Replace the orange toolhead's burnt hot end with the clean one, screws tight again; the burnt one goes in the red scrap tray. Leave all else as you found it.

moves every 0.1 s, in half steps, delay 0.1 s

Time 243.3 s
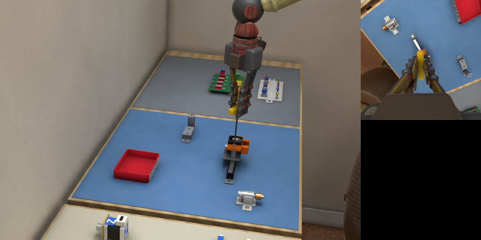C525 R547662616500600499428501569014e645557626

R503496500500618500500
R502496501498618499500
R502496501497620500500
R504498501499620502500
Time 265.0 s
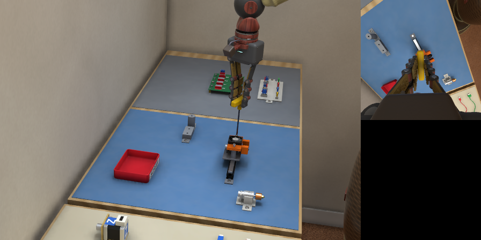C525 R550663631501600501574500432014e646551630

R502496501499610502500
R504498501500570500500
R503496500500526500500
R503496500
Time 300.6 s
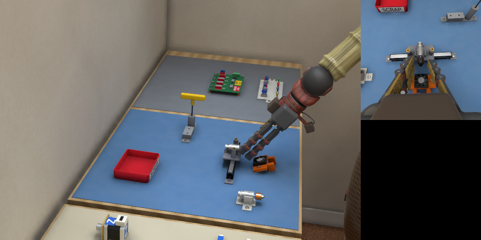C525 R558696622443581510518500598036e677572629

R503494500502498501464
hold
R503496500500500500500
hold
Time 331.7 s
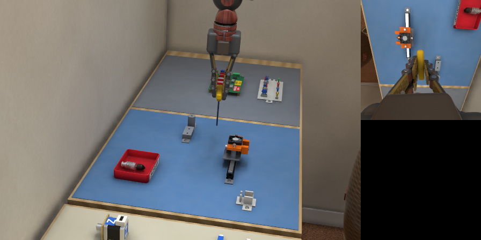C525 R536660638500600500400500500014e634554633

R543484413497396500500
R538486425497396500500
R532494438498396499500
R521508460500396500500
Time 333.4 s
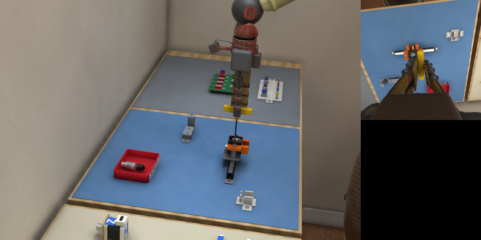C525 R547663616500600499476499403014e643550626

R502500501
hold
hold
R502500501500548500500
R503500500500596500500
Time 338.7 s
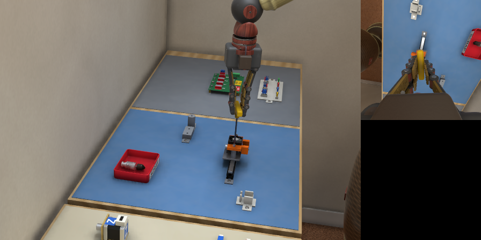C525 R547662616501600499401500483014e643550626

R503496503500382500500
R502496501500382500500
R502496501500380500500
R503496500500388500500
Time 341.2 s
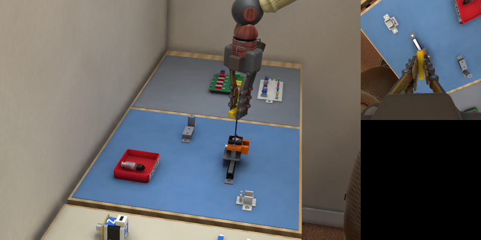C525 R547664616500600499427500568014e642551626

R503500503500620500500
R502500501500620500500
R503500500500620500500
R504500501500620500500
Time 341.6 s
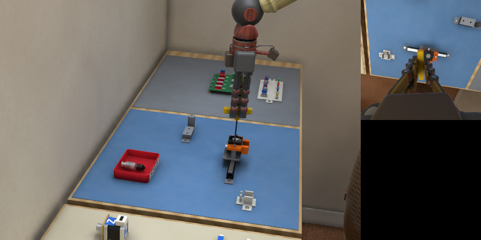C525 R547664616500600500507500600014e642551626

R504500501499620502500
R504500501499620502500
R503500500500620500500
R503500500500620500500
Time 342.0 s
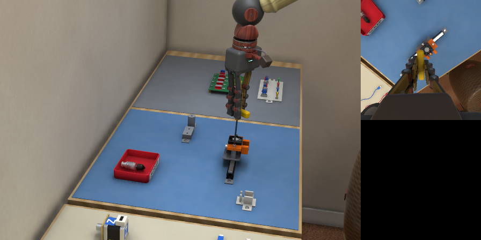C525 R547664616500600500582500558014e642551626

R502500501500620500500
R502500501500620500500
R503500503500622500500
R504500501500614503500
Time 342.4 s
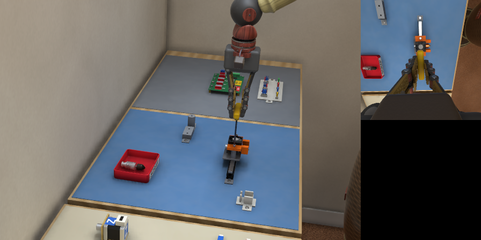C525 R547664616501600500596499473014e642551626

R504500501500570503500
R503500500502526501500
hold
hold
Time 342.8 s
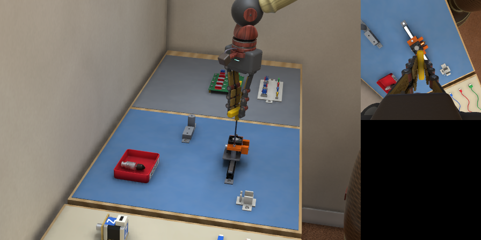C525 R547664616501600500576500435014e642551626

R503494503
R503488503500492500500
R503486503500450500500
R503490500502406501500
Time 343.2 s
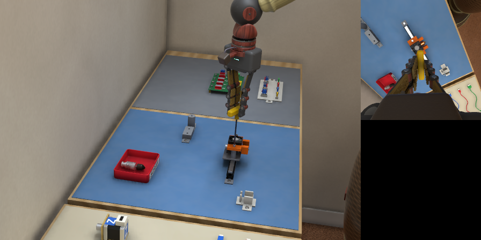C525 R547663616501600500580499440014e642551626

R504496498500384500500
R504496501500382500500
R503496503500382500500
R502496501500382500500
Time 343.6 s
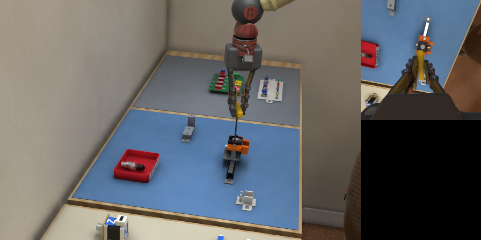C525 R547662616500600501598500520014e643551626

R503496500500380500500
R503496500500380500500
R504496501500380500500
R503496503500380500500
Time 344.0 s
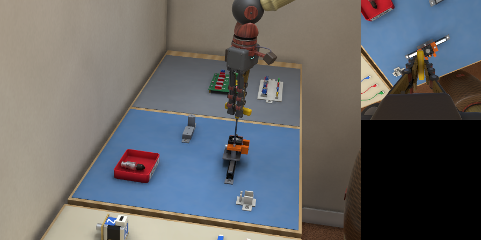C525 R547662616500600500546500589014e643550626

R503498503500382500500
R502498501500382500500
R503496500500380500500
R503496500500380500500
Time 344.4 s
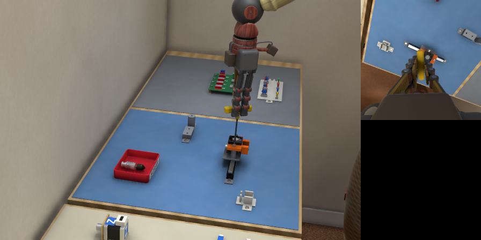C525 R547663616500600499461501592014e643551626

R503496503500380503500
R503496503500380503500
R503496503500380500500
R502496501500380500500
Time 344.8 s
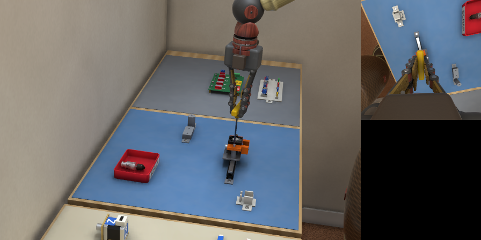C525 R547662616500600499404500527014e643550626

R502498501500382500500
R504498501502382501500
R504496501502380501500
R503496500500380500500
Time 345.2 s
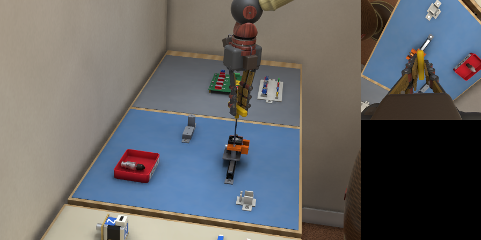C525 R547663616501600499418500443014e643551626

R503496500500380500500
R502498501500388500500
R504496501500430500500
R504496501500474500500
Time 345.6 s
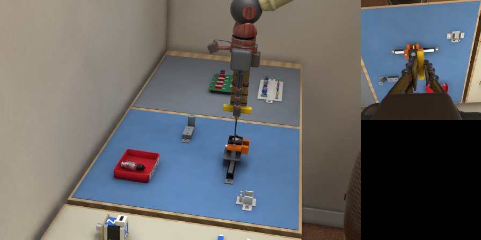C525 R547663616501600500487500401014e642551626

hold
hold
R502498501
R501500498
R503504500
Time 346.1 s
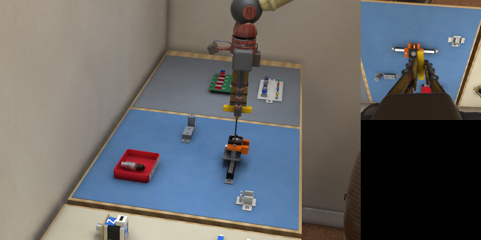C525 R547663616501600500492500400014e642551626

R503506500500508500500
R503504503499550502500
R503500503499594502500
R503500503499616502500
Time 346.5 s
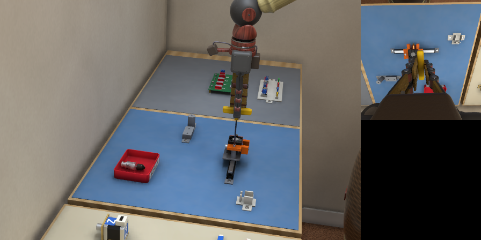C525 R547664616501600500477500403014e642551626

R502500501500620500500
R502500501500620500500
R502500501500620500500
R503500503499620502500
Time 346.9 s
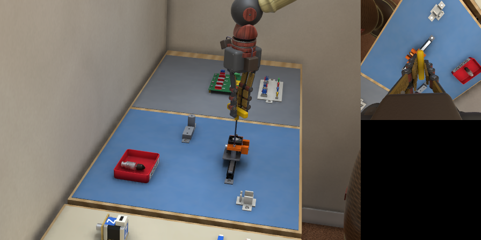C525 R547664616501600499411500455014e642551626

R503500503499620502500
R502500501500622500500
R502500501498622499500
R503500500500620500500
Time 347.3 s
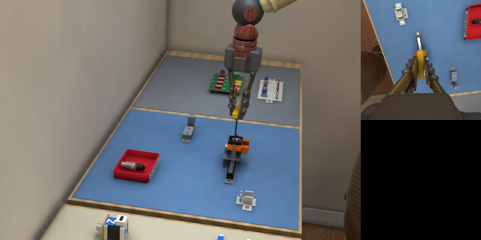C525 R547664616500600499409500541014e642551626

R504500501499620502500
R504500501499620502500
R502500501499622502500
R502500501498622499500
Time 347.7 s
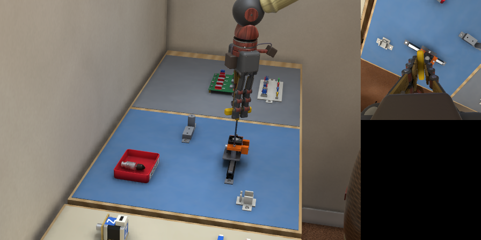C525 R547664616499600500474500596014e643551626

R502500501500620500500
R503500500499620502500
R504500501499620502500
R502500501499620502500
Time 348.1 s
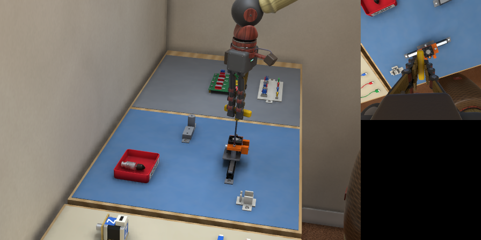C525 R547664616500600500558500581014e642551626

R502500501500620500500
R502500501500622500500
R503500500500622500500
R504500501499620502500
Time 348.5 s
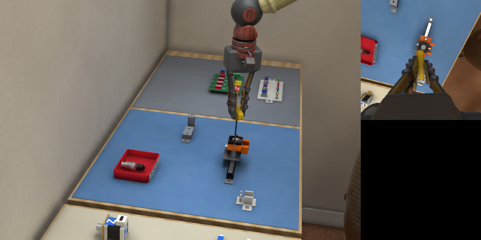C525 R547664616501600500600499506014e642551626

R504500501499612502500
R502500501500572500500
hold
hold
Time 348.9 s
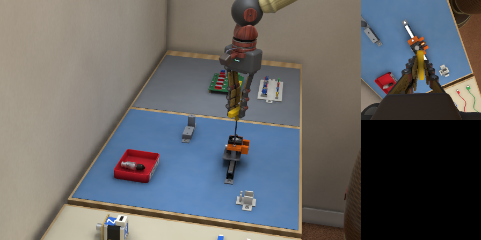C525 R547664616501600500577499437014e642551626

R504500501
R504498501
R504494501
R503488500500492500500
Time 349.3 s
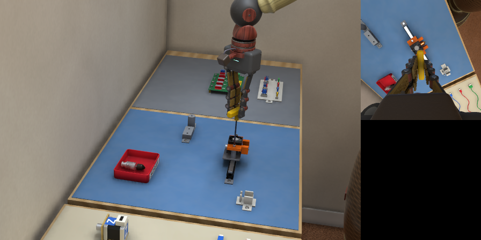C525 R547664616501600500576499435014e642551626

R503486500500452500500
R504490501499408502500
R503496503499386502500
R503496503502382501500
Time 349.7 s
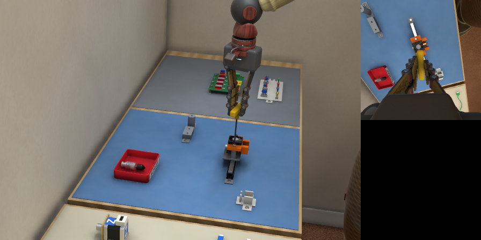C525 R547663616501600500594499466014e642551626

R502496501502380501500
R503496500500380500500
R503496500500380500500
R503496503500382500500
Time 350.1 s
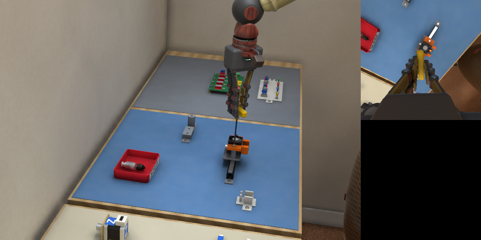C525 R547663616500600500586500551014e643551626

R503496503502382501500
R503496500502380501500
R503496500500380500500
R502496501500380500500
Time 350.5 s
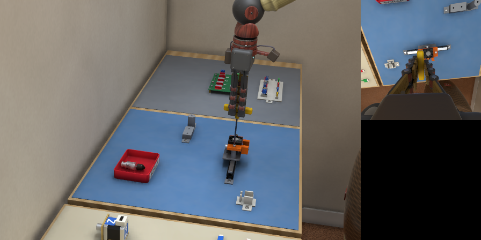C525 R547663616500600500515500599014e643551626

R502496501500380500500
R503496503500380500500
R504496501502382501500
R504498501502382501500
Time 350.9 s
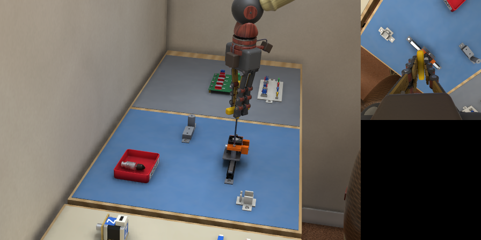C525 R547663616500600499432501574014e643551626

R504498501500380500500
R502496501500380500500
R502496501500380500500
R503496503500380500500
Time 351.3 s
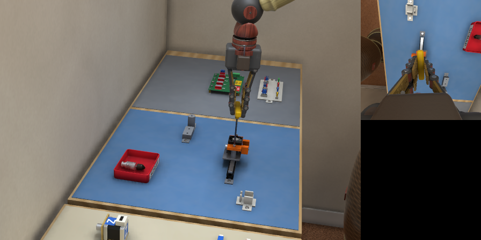C525 R547663616501600499400501494014e643551626

R504496501499380502500
R503496500499382502500
R503498500502382501500
R502498501502388501500
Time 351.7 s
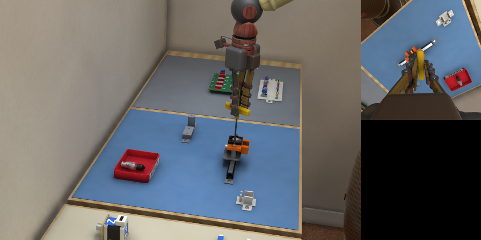C525 R547663616501600499441500419014e642551626

R503496503500428500500
hold
hold
R503498500500500500500
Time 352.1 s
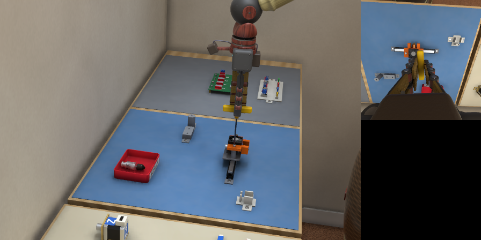C525 R547663616501600500491500400014e642551626

hold
hold
hold
R504498501
R503502500
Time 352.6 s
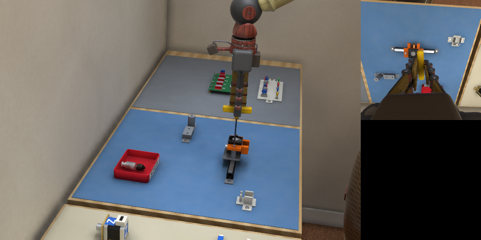C525 R547663616501600500491500400014e642551626

R502506501500508500500
R502504501500548500500
R504500501499592502500
R504498501499616502500
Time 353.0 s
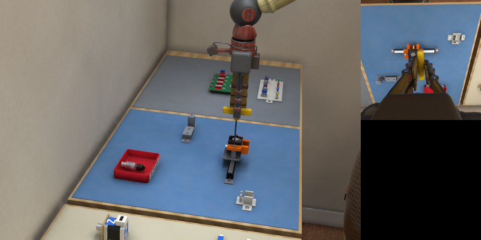C525 R547664616502600500477500403014e641551626

R504498501499620502500
R502498501498620499500
R502498501498620499500
R502498501498620499500
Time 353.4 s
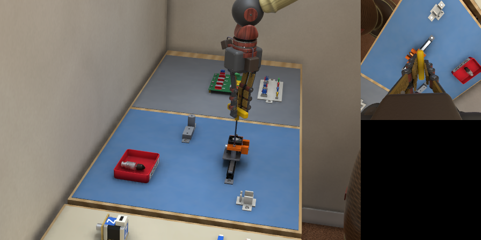C525 R547664616500600499411500455014e642551626

R503498500500618500500
R503498500500618500500
R502498501499620502500
R503498503497620500500
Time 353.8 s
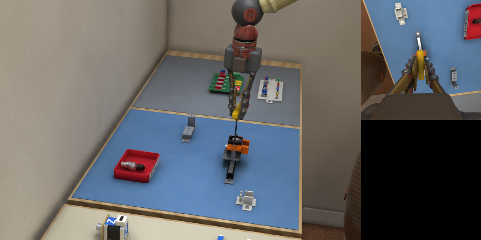C525 R547664616500600500409500541014e642551626

R502498501497620500500
R503498500500620500500
R503498500500620500500
R503498500499620502500
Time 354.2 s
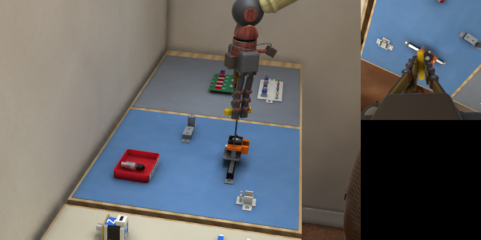C525 R547664616500600500474500597014e642551626

R503498503499620502500
R502498501499618502500
R502498501500618500500
R502498501500620500500
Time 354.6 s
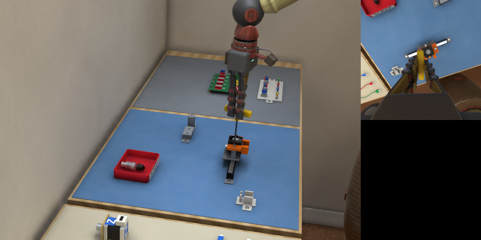C525 R547664616500600500559500581014e642551626

R502498501499620502500
R504498501499620502500
R503498500500620500500
R503498500500620500500
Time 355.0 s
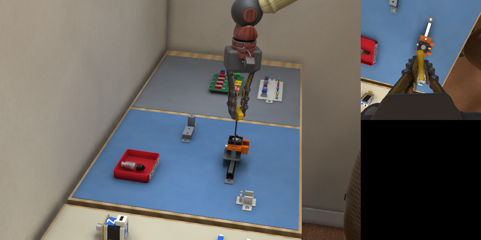C525 R547664616500600500600500505014e642551626

R502498501500610500500
R503498503499570502500
hold
R503498500
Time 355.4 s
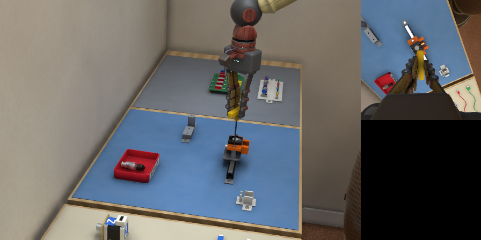C525 R547664616501600500577499437014e642551626

hold
R503498500500500500500
R502492501
R502488501500492500500
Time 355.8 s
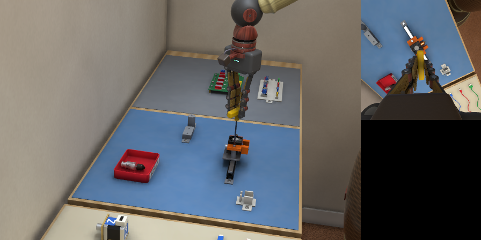C525 R547664616501600500576499435014e642551626

R503486500500450500500
R504490501500406503500
R504494501500386503500
R504496501500382500500
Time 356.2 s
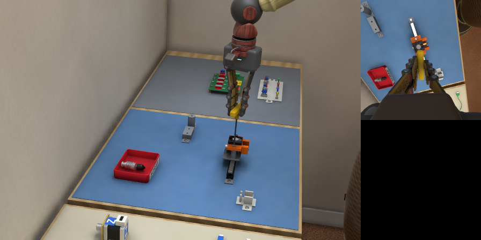C525 R547663616500600500594500466014e643551626

R502496501501382498500
R502496501500382500500
R503496500500380500500
R504496501502380501500
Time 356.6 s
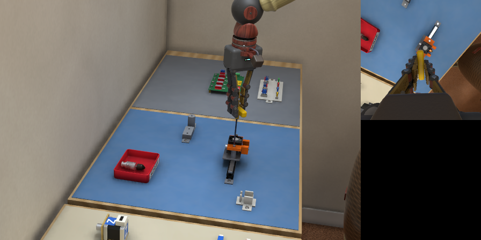C525 R546663616500600500586500551014e643551626

R504496501502380501500
R503498503500380500500
R502498501500380500500
R502496501500382500500
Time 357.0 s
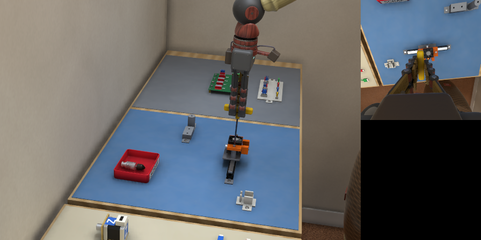C525 R547663616500600500515500599014e643551626

R502496501500382500500
R503496503500380500500
R504496501502380501500
R504496501500380503500
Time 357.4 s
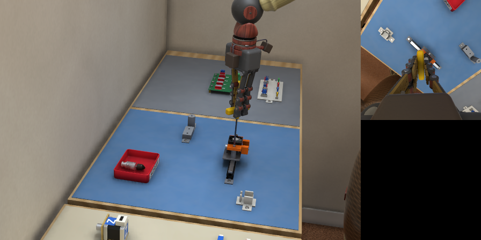C525 R547663616500600499433501574014e643551626

R504496501500380500500
R502496501500380500500
R502498501500382500500
R502498501502382501500
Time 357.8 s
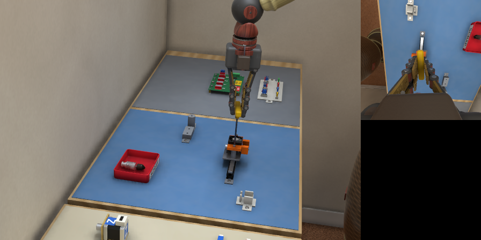C525 R547663616501600499400501494014e643551626

R504496501502380501500
R504496501500380500500
R503496500500380500500
R502496501499388502500
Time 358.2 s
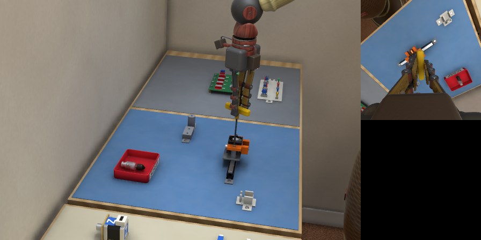C525 R547663616501600500441500419014e642551626

R502496501499430502500
R504496501500474500500
hold
hold
